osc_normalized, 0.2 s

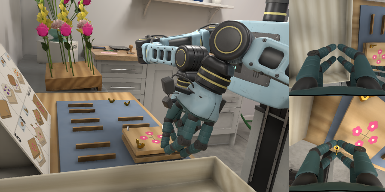R 335 42 76, 0 0 -100, 44 -90 0, 0, tips 19 -7 131, 19 7 131, -19 6 131, -19 -8 130. L 449 224 147, 31 -13 -94, -2 -99 13, 2, tips 19 9 131, 19 -9 131, -19 -9 131, -19 9 131. Base. Camera 674 623 376, -34 -90 -28, -94 33 9

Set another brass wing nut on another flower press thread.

[0.001, -0.002, -0.010, 0.000, 0.000, 0.000, 1.00, 0.000, 0.000, 0.000, 0.000, 0.000, 0.000, 0.000, 0.000, 0.000, 0.000, 0.000, 0.000, 0.000, 0.000, 0.000, 0.000, 0.000, 0.000, 0.98, 0.000, 0.000, 0.000, 0.000, 0.000, 0.000, 0.000, 0.000, 0.000, 0.000, 0.000, 0.000, 0.000, 0.000, 0.000]
